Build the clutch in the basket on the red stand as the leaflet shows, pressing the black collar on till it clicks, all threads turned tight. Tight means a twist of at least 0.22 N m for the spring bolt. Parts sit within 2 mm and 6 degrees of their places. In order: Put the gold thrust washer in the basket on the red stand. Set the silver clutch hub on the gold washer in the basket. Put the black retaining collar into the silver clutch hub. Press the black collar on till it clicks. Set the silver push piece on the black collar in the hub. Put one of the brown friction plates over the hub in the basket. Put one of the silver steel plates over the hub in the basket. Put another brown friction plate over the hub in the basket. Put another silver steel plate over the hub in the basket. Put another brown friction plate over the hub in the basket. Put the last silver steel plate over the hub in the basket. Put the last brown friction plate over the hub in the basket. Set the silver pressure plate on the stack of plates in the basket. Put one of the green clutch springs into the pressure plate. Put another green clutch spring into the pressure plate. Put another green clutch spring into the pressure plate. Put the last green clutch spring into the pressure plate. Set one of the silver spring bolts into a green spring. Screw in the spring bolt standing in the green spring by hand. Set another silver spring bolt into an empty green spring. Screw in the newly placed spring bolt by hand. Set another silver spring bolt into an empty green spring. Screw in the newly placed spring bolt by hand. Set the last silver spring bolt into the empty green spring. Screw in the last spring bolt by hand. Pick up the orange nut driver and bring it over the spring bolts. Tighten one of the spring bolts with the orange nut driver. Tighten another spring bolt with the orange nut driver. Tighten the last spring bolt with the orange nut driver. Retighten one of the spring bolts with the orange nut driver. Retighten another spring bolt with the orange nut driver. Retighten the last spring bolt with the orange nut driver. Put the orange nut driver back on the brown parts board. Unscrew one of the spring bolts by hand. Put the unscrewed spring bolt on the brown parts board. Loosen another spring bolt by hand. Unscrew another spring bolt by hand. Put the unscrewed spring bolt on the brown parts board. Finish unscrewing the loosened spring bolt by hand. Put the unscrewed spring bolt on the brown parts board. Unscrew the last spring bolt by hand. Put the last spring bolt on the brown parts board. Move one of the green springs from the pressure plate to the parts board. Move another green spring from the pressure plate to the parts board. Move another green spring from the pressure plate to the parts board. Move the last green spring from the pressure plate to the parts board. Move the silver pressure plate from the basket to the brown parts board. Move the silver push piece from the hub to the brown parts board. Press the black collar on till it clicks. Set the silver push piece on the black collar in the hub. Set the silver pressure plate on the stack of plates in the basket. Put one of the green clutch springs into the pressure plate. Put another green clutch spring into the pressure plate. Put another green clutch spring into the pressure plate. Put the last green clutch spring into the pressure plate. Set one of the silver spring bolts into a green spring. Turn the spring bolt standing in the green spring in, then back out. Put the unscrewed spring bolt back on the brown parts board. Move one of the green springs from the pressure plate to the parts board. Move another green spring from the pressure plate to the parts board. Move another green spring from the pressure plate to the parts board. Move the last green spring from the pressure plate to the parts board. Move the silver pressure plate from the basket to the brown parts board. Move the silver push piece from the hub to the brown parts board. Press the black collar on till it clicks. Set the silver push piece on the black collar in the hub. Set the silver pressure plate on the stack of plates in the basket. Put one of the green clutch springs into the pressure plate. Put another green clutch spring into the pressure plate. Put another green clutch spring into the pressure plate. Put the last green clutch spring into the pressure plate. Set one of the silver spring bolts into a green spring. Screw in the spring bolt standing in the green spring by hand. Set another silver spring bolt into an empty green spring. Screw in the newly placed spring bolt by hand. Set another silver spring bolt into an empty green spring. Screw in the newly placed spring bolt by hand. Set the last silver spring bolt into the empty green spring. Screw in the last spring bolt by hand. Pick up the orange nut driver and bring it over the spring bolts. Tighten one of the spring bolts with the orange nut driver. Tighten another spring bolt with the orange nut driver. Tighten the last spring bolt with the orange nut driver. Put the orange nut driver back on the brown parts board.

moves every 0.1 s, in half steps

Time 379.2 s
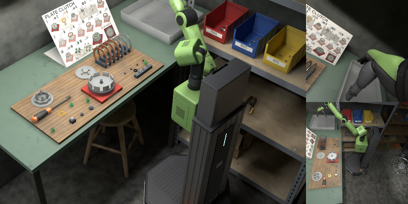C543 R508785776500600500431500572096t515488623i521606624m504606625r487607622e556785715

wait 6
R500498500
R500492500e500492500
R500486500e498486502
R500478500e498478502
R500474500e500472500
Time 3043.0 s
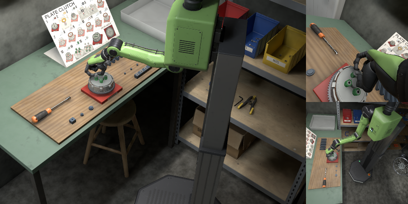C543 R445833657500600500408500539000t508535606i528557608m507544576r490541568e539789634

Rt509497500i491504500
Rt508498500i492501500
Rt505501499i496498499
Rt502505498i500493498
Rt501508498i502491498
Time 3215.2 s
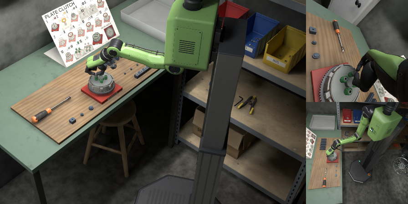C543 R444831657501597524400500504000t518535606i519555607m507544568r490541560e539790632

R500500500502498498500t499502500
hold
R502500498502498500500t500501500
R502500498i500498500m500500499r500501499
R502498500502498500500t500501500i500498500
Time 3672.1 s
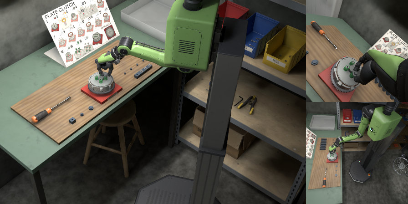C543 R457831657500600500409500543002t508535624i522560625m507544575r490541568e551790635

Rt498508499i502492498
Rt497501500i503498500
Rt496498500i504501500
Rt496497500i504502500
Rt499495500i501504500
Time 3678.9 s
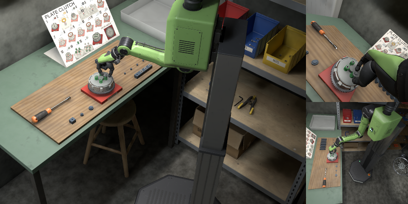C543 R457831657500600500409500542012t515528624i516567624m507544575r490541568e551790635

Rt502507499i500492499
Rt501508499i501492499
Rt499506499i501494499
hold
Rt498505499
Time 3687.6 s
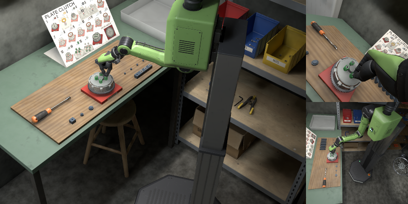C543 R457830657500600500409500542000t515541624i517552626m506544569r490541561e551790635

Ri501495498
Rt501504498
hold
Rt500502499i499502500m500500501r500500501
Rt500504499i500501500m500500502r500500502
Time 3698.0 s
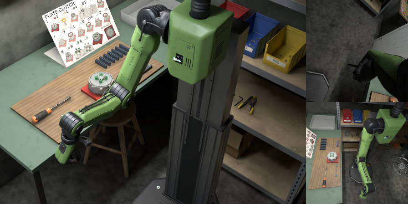C543 R438822515530588538427547450000t514538623i519549625m506544569r490541560e481783568

R467496456475504519500
R467494454473504518500
R469490454473504518500
R472488458473504518500
R474486461475504515500
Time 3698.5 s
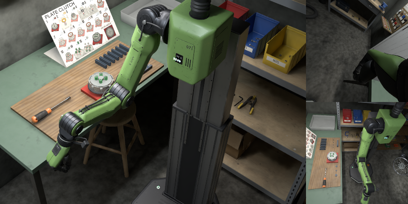C543 R429821502517597515420522445000t514538623i519549625m506544569r490541560e481783568

R480488469481504511500
R487492479486502509500
R493496488i500502500
Ri500502500
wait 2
B500500502
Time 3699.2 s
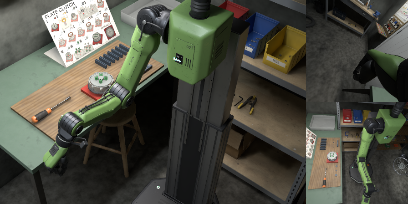C543 R427819498512599507418514444000t514538623i519549625m506544569r490541560e481783568

B500500508
B500500520
R502500498500500500500 B500500532
Ri500502500 B500500544
Ri500502500 B500500554
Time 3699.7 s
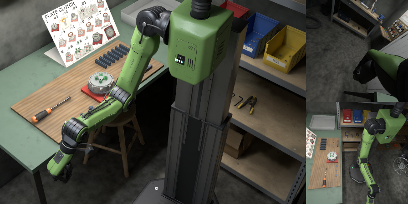C543 R433819488512599508423514438000t514538623i519549625m506544569r490541560e482783562

Ri500502500 B500500563
B500500570
R502498498 B500500576
B500500581
R502500498 B500500583
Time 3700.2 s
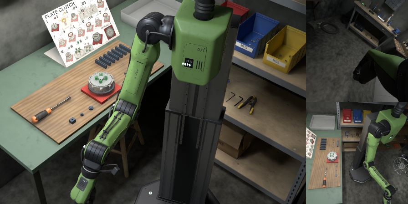C543 R460819460509599511441514420000t514538623i519549625m506544569r490541560e488783544

B500500583
B500500582
B500500578
B500500573
B500500567
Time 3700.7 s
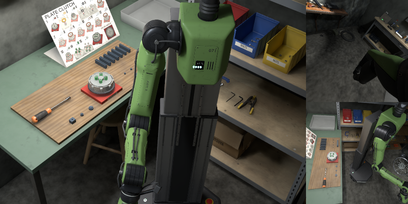C543 R497819437506599513466514407000t514538623i519549625m506544569r490541560e500783526

B500500558
R500500502 B500500549
B500500538
R498500502 B500500527
B500500515
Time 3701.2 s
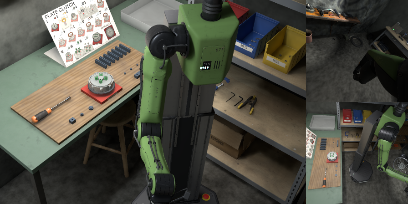C543 R520819430503599514482514403000t514538623i519549625m506544569r490541560e508783518

R498500500
Ri499501500
hold
hold
Ri500502500
hold
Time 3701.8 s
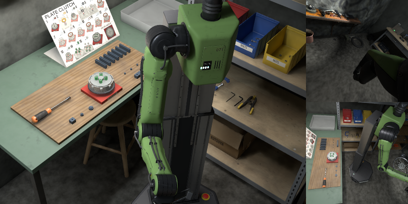C543 R521819429503599514483514403000t514538623i518549625m506544569r490541560e509783517

hold
Ri500502500
Ri500502500
Ri500502500
Ri500502500
Ri500502500
Ri500502500
Ri500502500
Ri500502500 B504500500
Ri500502500 B510500500
Ri500502500 B519500500
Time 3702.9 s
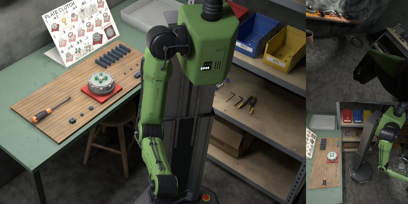C543 R521819428503599513483514402000t514538623i518549625m506544569r490541560e509783516

Ri500502500 B526500500
Ri500502500 B534500500
Ri500502500 B541500500
Ri500502500 B548500500
Ri500502500 B554500500
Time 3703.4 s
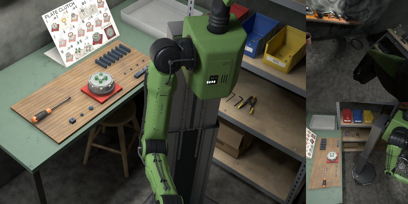C543 R525819408503599514483514402000t514538623i519549625m506544569r490541560e512783498

Ri500502500 B559500501
Ri500502500 B563500501
Ri500502500 B568500500
Ri500502500 B571500500
Ri500502500 B573500500
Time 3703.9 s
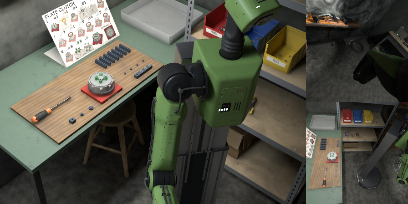C543 R531819374503599514483514402000t514538623i519549625m506544569r490541560e518783465

Ri500502500 B575500500
Ri500502500 B577500500
Ri500502500 B576500500
Ri500502500 B575500500
Ri500502500 B573500500
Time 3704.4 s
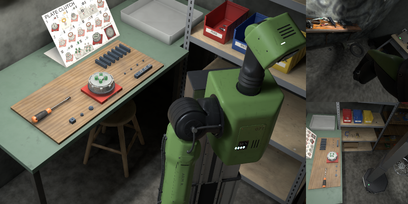C543 R538819335503599514483514403000t514538623i519549625m506544569r490541560e525783427

Ri500502500 B571500500
Ri500502500 B567500500
Ri500502500 B563500500
Ri500502500 B558500501
Ri500502500 B553500501
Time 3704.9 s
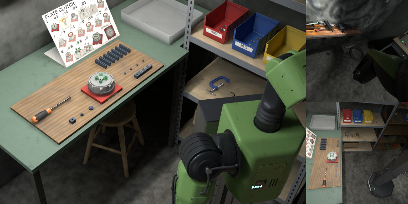C543 R544820303503599514483514403000t514538623i519549625m506544569r490541560e531783394

Ri500502500 B547500500
Ri500502500 B540500500
Ri500502500 B532500500
Ri500502500 B525500500
Ri500502500 B517500500
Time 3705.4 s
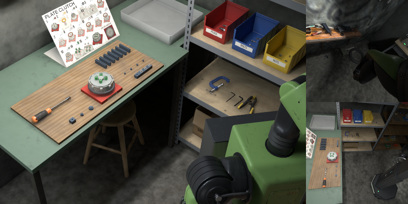C543 R548820285503599514483514403000t514538623i519549625m506544569r490541560e535783374

Ri500502500 B509500500
Ri500502500 B503500498
Ri500502500 B500500492
Ri500502500 B500500483
Ri500502500 B500500473
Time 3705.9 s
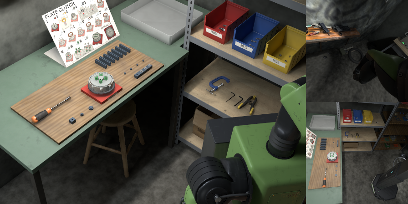C543 R544819285504599514480514403000t514538623i519549625m506544569r490541560e534783373

R498500500i500502500 B500500464
Ri500502500 B500500456
R498500502i500502500 B500500448
Ri500502500 B500500440
Ri500502500 B500500434
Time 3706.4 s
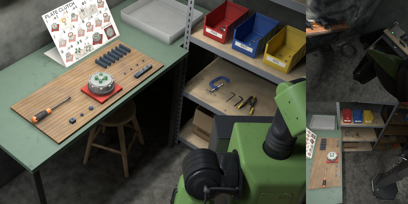C543 R518819295506599513463514408000t514538623i519549625m506544569r490541560e525783382

R498500500i500502500 B500500428
Ri500502500 B500500423
Ri500502500 B500500420
Ri500502500 B500500417
Ri500502500 B500500414
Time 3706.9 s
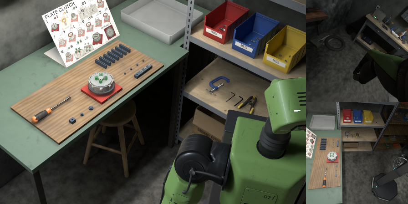C543 R482819318509599511439514422000t514538623i519549625m506544569r490541560e514783399

Ri500502500 B500500413
Ri500502500 B500500413
Ri500502500 B500500414
Ri500502500 B500500416
Ri500502500 B500500419
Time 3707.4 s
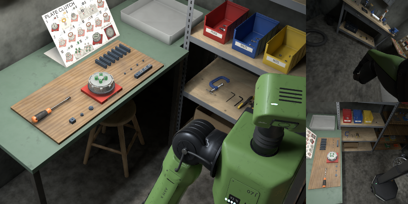C543 R453819353512599507418514444000t514538623i519549625m506544569r490541560e507783421

Ri500502500 B500500422
Ri500502500 B500500427
Ri500502500 B500500433
Ri500502500 B500500440
Ri500502500 B500500448
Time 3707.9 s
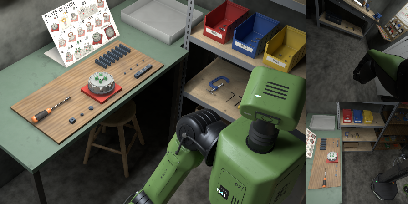C543 R438819387513599504407514466000t514538623i519549625m506544569r490541560e507783440

Ri500502500 B500500455
Ri500502500 B500500464
R500500498i500502500 B500500472
Ri500502500 B500500482
Ri500502500 B500500491
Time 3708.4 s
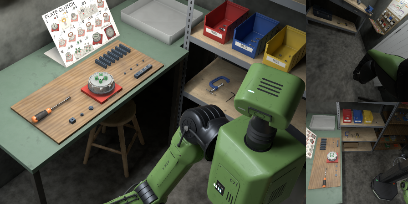C543 R434819402514599503404514476000t514538623i519549625m506544569r490541560e509783449

R500498498i500502500
Ri500502500
Ri500502500
Ri500502500
Ri500502500
Ri500502500
Ri500502500
Ri500502500
Ri500502500
Ri500502500
Ri500502500
Ri500502500
Ri500502500
Ri500501500
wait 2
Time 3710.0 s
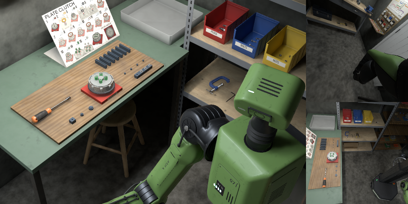C543 R434819402514599503404514476000t514538623i519549625m506544569r490541560e509783449

R500510496500498502500i500502500
R500524494498494504500t500498500i499507501m500500502r500500502
R503546490498490506500t500489501i498516502m500500504r500500504
R505564486496486508500t500485501i497522502m500500505r500499505
R511580483496484508500i497518500
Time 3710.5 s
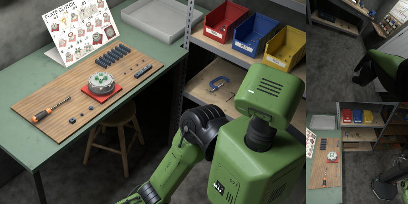C543 R434830400509600502406509468012t514527624i517565628m506544573r490540565e512785449

R515586485497484510500t501495500i499509498r500500502
R519584489497484512500i499502499
R522574491497486510500t501501500
R518554493496490508500t500501500i499499500
R514534495498492506500t500501500
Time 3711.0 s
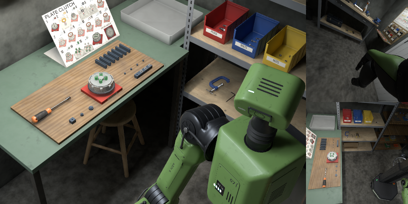C543 R438848397501600500410501457016t515525624i515569626m506544574r490540566e519787449

R508516498t500501500
Rt500501500
hold
hold
B500500503
B500500513
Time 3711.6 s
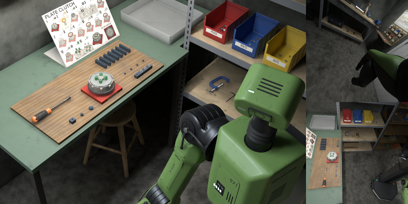C543 R439849397500600500411500455015t515526624i515569626m507544574r490540566e520787449

Rt500501501 B500500528
R500500498 B500500544
R500500496t500501500 B500500556
B500500566
B500500573
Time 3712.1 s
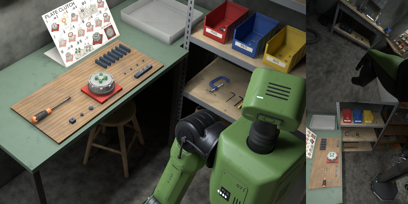C543 R448849371500600500420500440014t515527624i515569626m507544574r490540566e518787439

B500500577
R502500500 B500500577
B500500574
B500500569
R500500500 B500500560
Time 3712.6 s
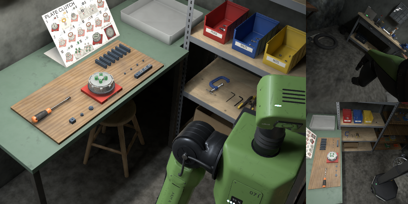C543 R468849338500600500439500421014t515527624i515569626m507544574r490540566e518787422

B500500549
B500500535
B500500520
R498498502 B501500507
B506500500
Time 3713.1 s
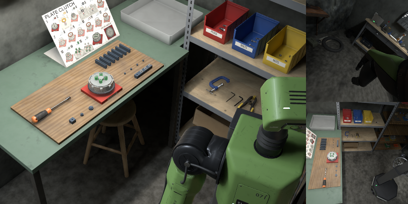C543 R477849328500600500446500416014t515527624i515569626m507544574r490540566e519787415

B514500498
R500502498 B523500499
B530500499
B538500500
B545500499
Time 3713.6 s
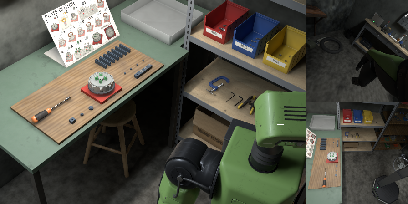C543 R470849315500600500446500416014t515527624i515569626m507544574r490540566e514787404

B551500499
B556500499
B561500500
B567500500
B571500499
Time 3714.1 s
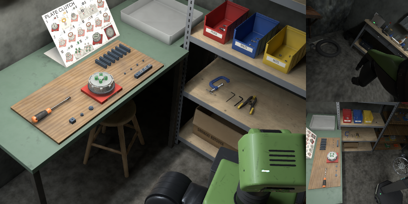C543 R457849288500600500446500416014t515527624i515569626m507544574r490540566e501787377

B573500499
B574500499
B576500499
B576500499
B575500499
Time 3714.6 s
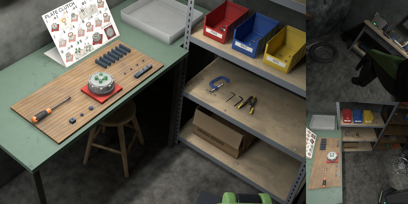C543 R440849253500600500445500416014t515527624i515569626m507544574r490540566e485787342

B573500499
B571500499
B567500499
B563500500
B558500500
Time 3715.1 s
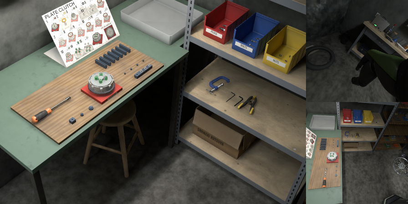C543 R425849221500600500445500416014t515527624i515569626m506544574r490540566e470787310

B553500500
B546500499
B539500499
B532500500
B524500500
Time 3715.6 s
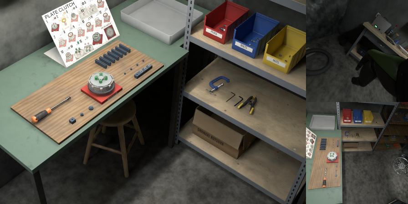C543 R416849202500600500445500416014t515527624i515569626m506544574r490540566e460787289

B516500500
B508500500
hold
hold
hold
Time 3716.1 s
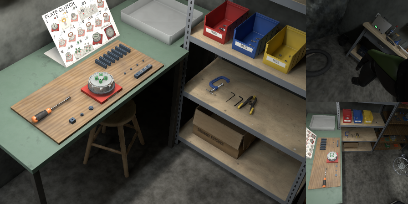C543 R415849200500600500445500417014t515527624i515569626m507544574r490540566e458787286

hold
hold
hold
R500504500
R500510502e500510500
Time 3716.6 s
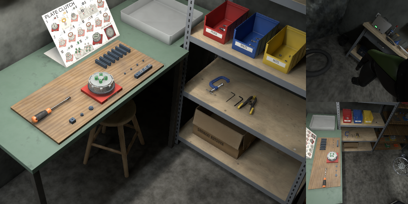C543 R415850200500600500445500417014t515527624i515569626m507544574r490540566e458787286

R500518500e500520500
R500526500e500528502
R500530498e500532500
R500536500e500538500
R502542500e500542500
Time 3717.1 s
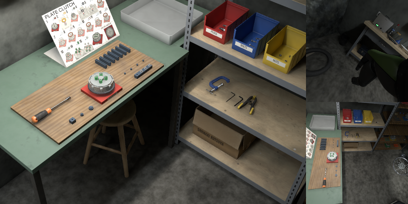C543 R415858200500600500445500417014t515527624i515569626m507544574r490540566e458794286

R502550500e500544498
R500556500e500544498
R500552500e500544498
R500544500e500544500
R500540500e500544500
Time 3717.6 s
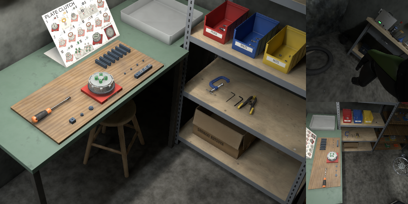C543 R415870200500600500445500416014t515527624i515569626m507544574r490540566e458806285

R500544500e500544500
R500546500e500544500
R500542500e500544500
R500542500e500544500
R500544500e500544500
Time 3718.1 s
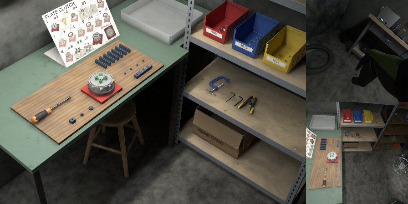C543 R415882200500600500445500416014t515527624i515569626m506544574r490540566e458817285

R500544500e500544500
R500540500e500544500
R500544500e500544500
R500544500e500544500
R502542500e500544500
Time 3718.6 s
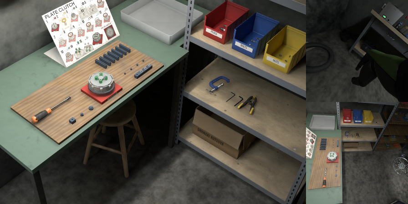C543 R415893200500600500445500416014t515527624i515569626m507544574r490540566e458828285

R502540500e500544500
R500546500e500544500
R500546500e500544500
R500542500e500544500
R500540500e500544500
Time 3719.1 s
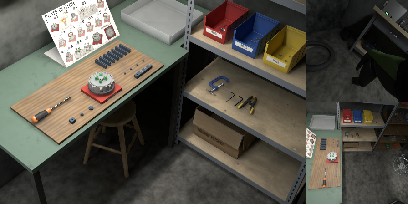C543 R415904200500600500445500416014t515527624i515569626m507544574r490540566e458840285

R500544500e500544500
R500544500e500544500
R500546500e500544500
R500544500e500544500
R500544500e500544500
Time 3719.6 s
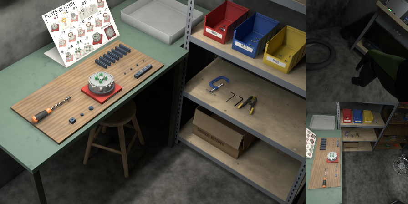C543 R415916200500600500445500416014t515527624i515569626m507544574r490540566e458851285

R500544500e500544500
R500542500e500544500
R500542500e500544500
R500544500e500544500
R502546500e500544500
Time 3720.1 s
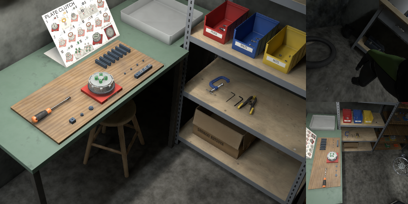C543 R415927200500600500445500416014t515527624i515569626m506544574r490540566e458862285

R500544500e500544500
R500544500e500544500
R500542500e500544500
R500542500e500544500
R500542500e500544500
